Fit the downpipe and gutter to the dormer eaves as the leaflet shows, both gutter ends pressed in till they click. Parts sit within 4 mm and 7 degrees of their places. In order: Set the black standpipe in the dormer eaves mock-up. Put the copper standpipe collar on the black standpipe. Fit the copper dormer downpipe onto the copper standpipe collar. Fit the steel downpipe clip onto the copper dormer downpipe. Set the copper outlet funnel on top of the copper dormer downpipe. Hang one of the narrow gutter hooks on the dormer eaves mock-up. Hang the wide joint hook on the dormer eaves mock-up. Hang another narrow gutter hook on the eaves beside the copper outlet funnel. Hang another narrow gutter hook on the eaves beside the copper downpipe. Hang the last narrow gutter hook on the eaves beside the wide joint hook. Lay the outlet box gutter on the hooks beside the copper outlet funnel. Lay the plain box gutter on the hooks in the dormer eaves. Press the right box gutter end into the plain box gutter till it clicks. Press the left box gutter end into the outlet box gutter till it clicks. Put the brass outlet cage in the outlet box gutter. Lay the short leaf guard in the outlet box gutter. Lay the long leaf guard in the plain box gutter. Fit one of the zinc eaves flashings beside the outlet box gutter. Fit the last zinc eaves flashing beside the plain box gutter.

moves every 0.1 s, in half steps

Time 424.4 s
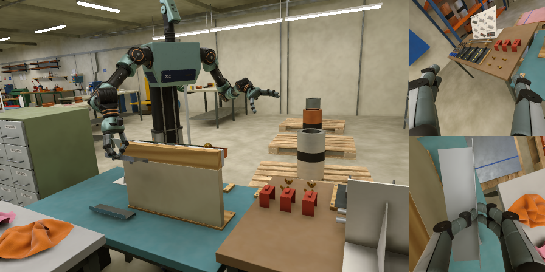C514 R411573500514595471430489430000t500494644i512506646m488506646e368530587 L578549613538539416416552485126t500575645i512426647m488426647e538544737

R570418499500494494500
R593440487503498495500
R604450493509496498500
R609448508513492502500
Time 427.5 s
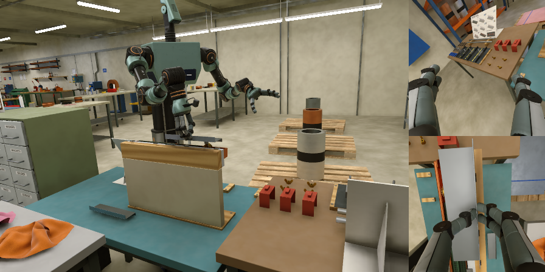C514 R479563505518598488451498413000t500493644i512506646m488506646e431527579 L579550613538539416416551485126t500575645i512426647m488426647e538544737

R486508480
R491506489
R496506501498500501500
R500506503
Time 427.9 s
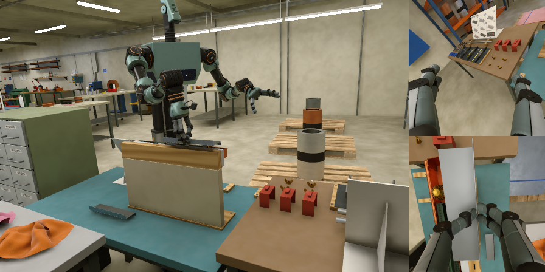C514 R478565502518598488451499413000t500493644i512506646m488506646e431526577 L579550613538539416416552485126t500575645i512426647m488426647e538544737

R500508503
R498508501
R497508503
R497510503
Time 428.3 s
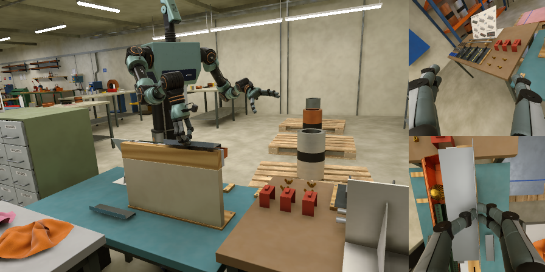C514 R478568502517598488451498413000t500493644i512506646m488506646e431526578 L579550613538539416416551485126t500575645i512426647m488426647e538544737

R497510503
R498508504
hold
hold
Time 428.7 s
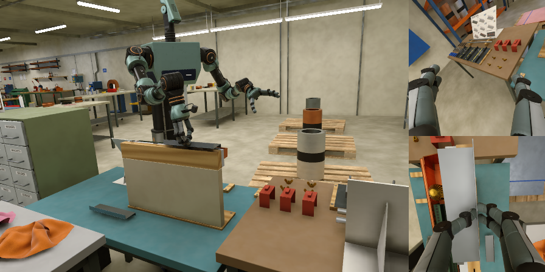C514 R478568502518598487451497413000t500494644i512506646m488506646e431527578 L579549613538539416416552485126t500575645i512426647m488426647e538544737

R500498506
R503488510500500503500
R507482518
R511476522
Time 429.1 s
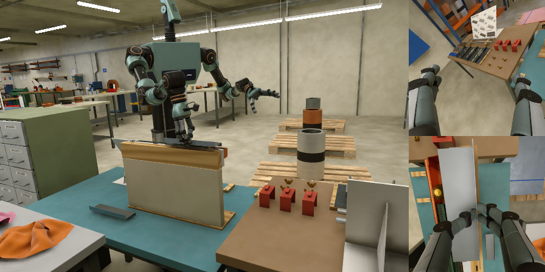C514 R479566504516598487451497413000t500494644i512506646m488506646e431527579 L579550613538539416416551485126t500575645i512426647m488426647e538544737

R509478524
R507482520
R503490513
hold
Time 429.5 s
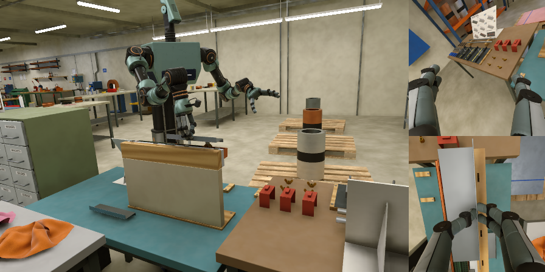C514 R481564507516598487451497413000t500494644i512506646m488506646e433529581 L579549613538539416416552485126t500575645i512426647m488426647e538544737

hold
R497496500
hold
hold
hold
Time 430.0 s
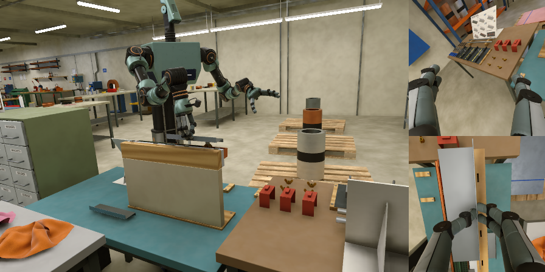C514 R481563507516598487451497413000t500494644i512506646m488506646e433529581 L579550613538539416416551485126t500575645i512426647m488426647e538544737

R492500491500500497500
R485502479502500496500
R482504476
R486506480
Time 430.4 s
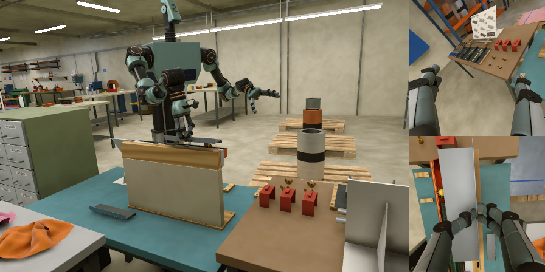C514 R479564503518598488451498413000t500494644i512506646m488506646e431527578 L579550613538539416416551485126t500575645i512426647m488426647e538544737

R492506491
R496506501
R500506506
R498508504
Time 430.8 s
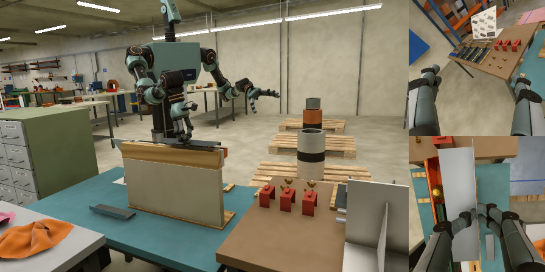C514 R478566502518598488451498413000t500494644i512506646m488506646e431526578 L579550613538539416416551485126t500575645i512426647m488426647e538544737

R498508501
R498510501
R498510501
R497510503
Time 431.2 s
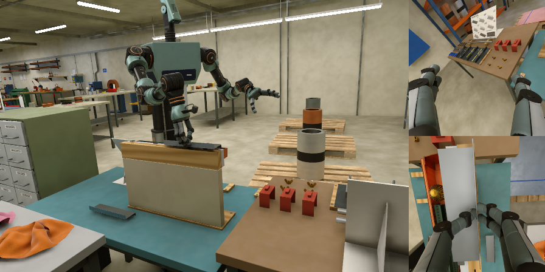C514 R478569502518598488451498413000t500494644i512506646m488506646e431527578 L579550613538539416416552485126t500575645i512426647m488426647e538544737

hold
hold
hold
R498504501
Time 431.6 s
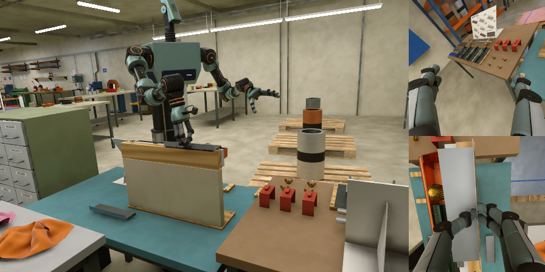C514 R478570502518598488451498413000t500494644i512506646m488506646e430527578 L579550613538539416416551485126t500575645i512426647m488426647e538544737

R498510501
hold
hold
R497500503
hold
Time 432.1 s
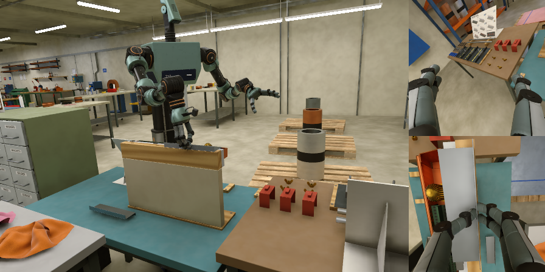C514 R478571502518598488451498413000t500494644i512506646m488506646e430527578 L579550613538539416416551485126t500575645i512426647m488426647e538544737

Rt500516491i500486493m500486493
Rt500506498i500495498m500495498
Rt500499500i500501500m500501500
Rt500498500i500502500m500502500
Rt500497500i500503500m500503500
R498500501498500501500t500496500i500504500m500504500
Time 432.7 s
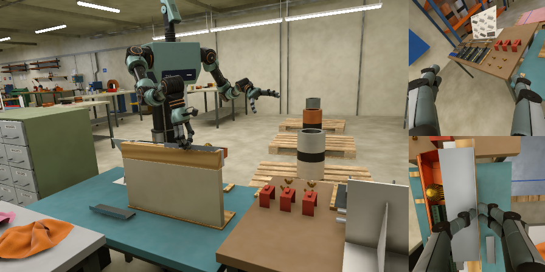C514 R478571502518598488451498413001t500491644i512509646m488509646e430527578 L579550613538539416416551485126t500575645i512426647m488426647e538544737

Rt500491500i500508500m500508500
R498500501500500500500t500489500
Rt500489501
Rt500491502
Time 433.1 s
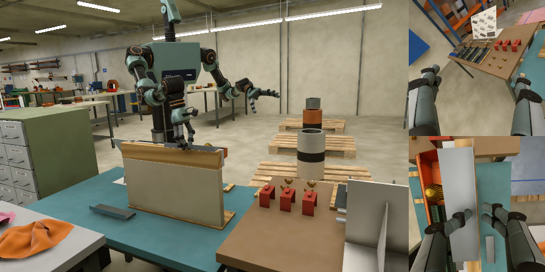C514 R478571502517598488451498413015t500483644i512516646m488516646e431527578 L579550613538539416416551485126t500575645i512426647m488426647e538544737

R497496503t500493502
R495476504
R494458505
R495452504t500502500
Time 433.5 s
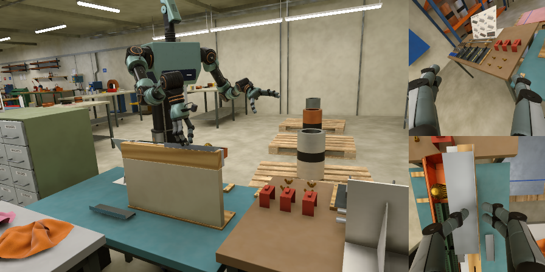C514 R478566502517598488451498413022t500477646i512516646m488516646e430527578 L579550613538539416416551485126t500575645i512426647m488426647e538544737

R495464504t500505500
R497476503
hold
Rt500502500
hold
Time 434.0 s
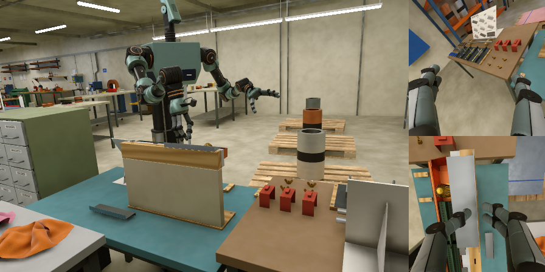C514 R477562503517598488451498413017t500482646i512516646m488516646e430526578 L579550613538539416416552485126t500575645i512426647m488426647e538544737

hold
R473494502505496493500t500497500i500503501m500503501
R447490503511492488500
R416486503516488481500i500503500m500503500
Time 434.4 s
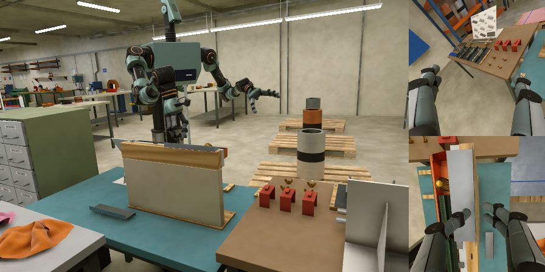C514 R471561503523597493454504411021t500480646i512519647m488519647e425527576 L579550613538539416415551485126t500575645i512426647m488426647e538544737

R399484504516486479500
R387498509515486477500
R387518512512488480500
R395542512510492487500
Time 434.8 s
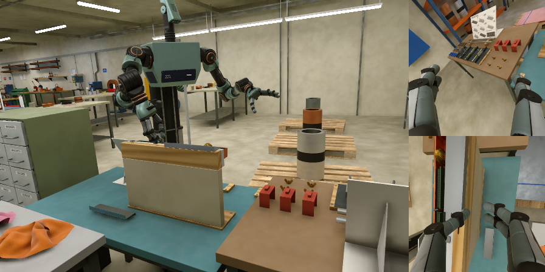C514 R449563504537593505464519409023t500479646i512520646m488520646e403528574 L578549613538539416416552486126t500575645i512426647m488426647e538544738

R408562512505498493500
R418578514503504500500
R424582515501506504500
R425582516500506506500
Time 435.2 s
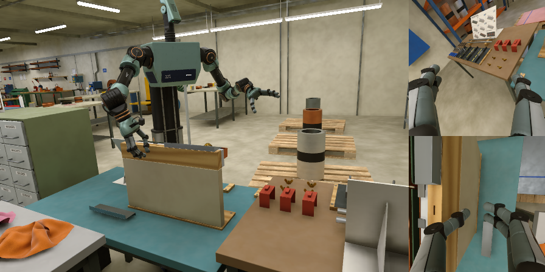C514 R434577507537593506463521409023t500479646i512520646m488520646e389531579 L579549613538539416416552485126t500575645i512426647m488426647e538544737

R423582520498506507500
R421578525496506511500
R418574530496504511500
R413570537495502512500
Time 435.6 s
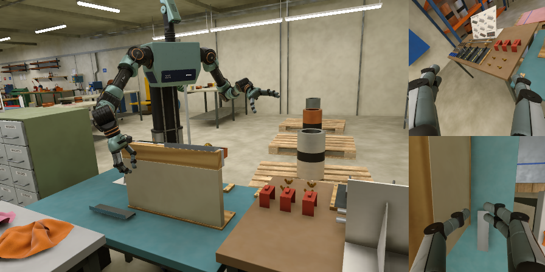C514 R415596512531595503458516411023t500479646i512520646m488520646e378534586 L579549613538539416416552485126t500575645i512426647m488426647e538544737

R411564541493500514500
R416566543490498513500
R416574543485498513500
R426582534481502511500
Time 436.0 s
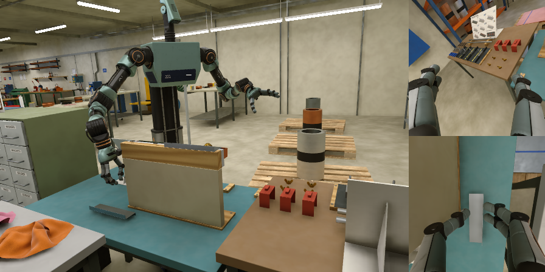C514 R397611520521598495458504409023t500479646i512520646m488520646e365535596 L579549613538539416416552485126t500575645i512426647m488426647e538544737

R432590528478506511500
R437592524476508512500
R441586523478508514500
R450570524481506511500
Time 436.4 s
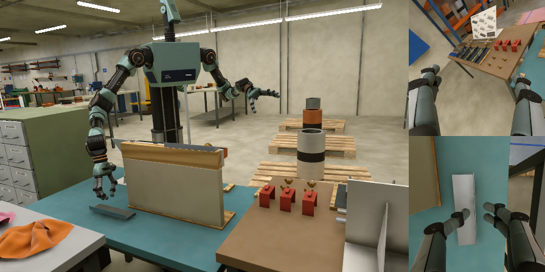C514 R384630524512597479453487413023t500479646i512520646m488520646e361538606 L579549613538539416416552485126t500575645i512426647m488426647e538544737

R463548521485502507500
R473530515491502505500
R482520510494502505500
R494508505
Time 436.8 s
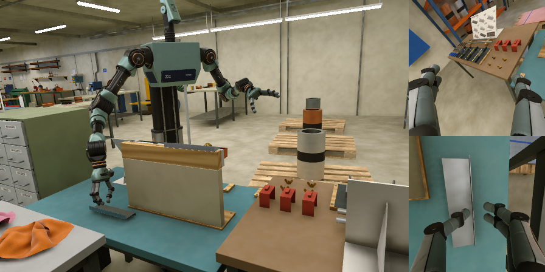C514 R379636526509596472453480414023t500479646i512520646m488520646e360540610 L579549613538539416416552485126t500575645i512426647m488426647e538544737

hold
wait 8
R501498502
hold
hold
